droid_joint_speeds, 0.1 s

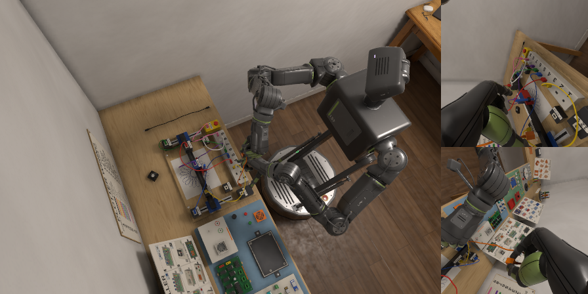R joints 95 14 -47 80 73 -92 -43, 555 -15 432, 59 -11 -80, 1 99 -13, 0, tips 14 37 123, 16 59 124, 7 45 63, -10 42 56, -22 42 51. L joints 57 22 -47 107 53 -73 -40, 530 -4 204, 61 -1 -79, 1 100 -1, 72, tips 15 12 123, 15 -105 124, 6 -44 74, -10 -40 66, -22 -39 59. Torso joints 457. Base. Camera 823 289 1424, -19 -33 -92, -91 42 3

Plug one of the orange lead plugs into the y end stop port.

[0.00, 0.00, 0.00, 0.00, 0.00, 0.00, 0.00, 1.00, 0.000, 0.000, 0.000, 0.000, 0.000, 0.000, 0.000, 0.000, 0.000, 0.000, 0.000, 0.000, 0.000, 0.000, 0.000, 0.01, -0.01, 0.00, -0.05, 0.01, 0.02, -0.03, 0.31, 0.000, -0.071, 0.019, -0.001, 0.060, 0.018, 0.000, 0.000, 0.000, 0.000, 0.000, 0.000, 0.000, 0.000, 0.000, 0.000, 0.000, 0.000, 0.00]
